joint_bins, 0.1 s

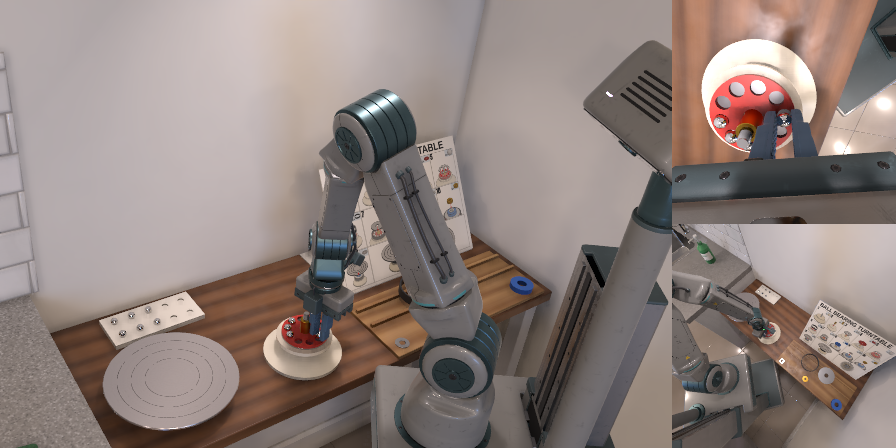R joints 19 26 -34 139 38 23 42, 274 -253 82, 0 -1 -100, -80 61 -1, 15. Torso joints 536. Base. Camera 326 865 1060, -4 -84 -54, -99 -2 10

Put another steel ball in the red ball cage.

129 128 129 128 129 127 127 30 128 128 128 128
